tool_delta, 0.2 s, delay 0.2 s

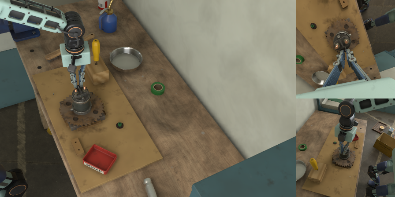R -184 972 897, -2 100 6, -96 0 -27, 8. Camera 1125, 6 76 65, 100 -8 0

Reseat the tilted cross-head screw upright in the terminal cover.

R503501496498481491492
